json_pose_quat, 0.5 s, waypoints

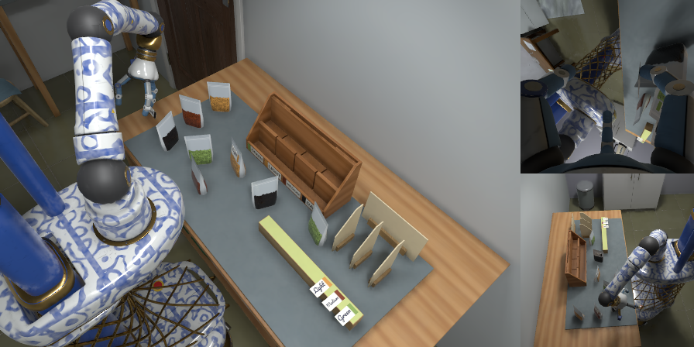R 306 333 207, -54 -21 -81, 68 -67 -29, 102, tips 0 -59 147, 51 30 147, -52 30 147. Base. Camera -39 -634 1078, 41 46 -79, 74 -67 0
{"arm": {"position": [0.306, 0.333, 0.207], "rotation": [0.022, -0.861, -0.405, 0.305], "gripper": 0.102, "thumb": [0.000, -0.059, 0.147], "index": [0.051, 0.030, 0.147], "middle": [-0.052, 0.030, 0.147]}, "base": [0.000, 0.000, 0.000]}

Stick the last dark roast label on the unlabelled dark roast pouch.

{"arm": {"position": [0.301, 0.346, 0.201], "rotation": [0.017, -0.922, -0.292, 0.253], "index": [0.051, 0.030, 0.146], "middle": [-0.051, 0.030, 0.147]}}
